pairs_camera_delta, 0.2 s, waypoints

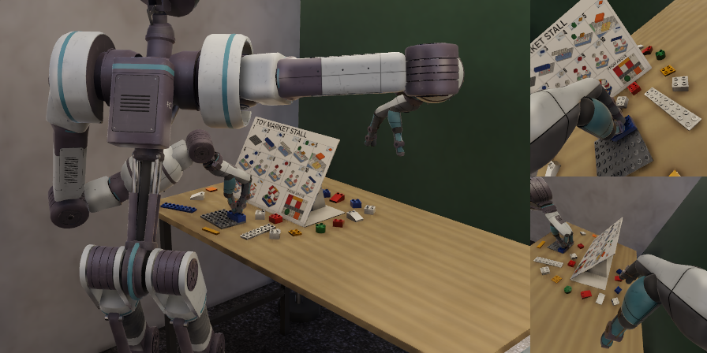R 366 -95 2017, -10 97 24, -50 -25 83, 119, tips 21 -14 152, 30 130 154, 6 130 155. L -90 101 2141, 1 95 33, -83 19 -53, 0, tips 21 -50 153, 29 -63 153, 6 -61 152. Base. Camera 826, 0 -95 -32

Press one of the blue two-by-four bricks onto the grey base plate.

R: position x=+1 y=+0 z=+2 rotation rx=+0.0 ry=+0.1 rz=+0.0 thumb thumb_x=+0 thumb_y=+0 thumb_z=+0 index index_x=+0 index_y=+0 index_z=+0 | L: position x=-2 y=+17 z=+6 rotation rx=-0.4 ry=-0.2 rz=+0.9 grip=+1 thumb thumb_x=+4 thumb_y=-26 thumb_z=-10 index index_x=-1 index_y=+14 index_z=-6 middle middle_x=+1 middle_y=+3 middle_z=-2 | base forward=+0 left=+0 turn_left=+0.0
